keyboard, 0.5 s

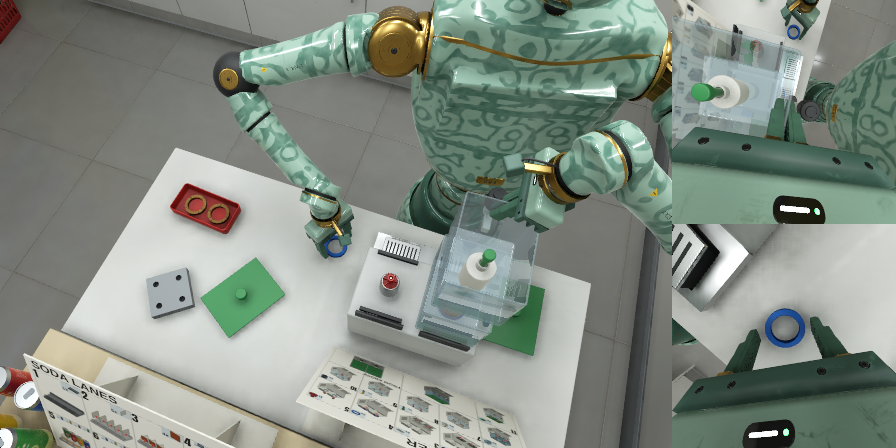R -32 1080 456, 13 98 -13, -73 1 -68, 70. L 247 691 346, -37 92 12, 32 1 95, 3. Base. Camera 1869, -3 90 43, 100 3 0

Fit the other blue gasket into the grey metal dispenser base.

R> f13 L> x3
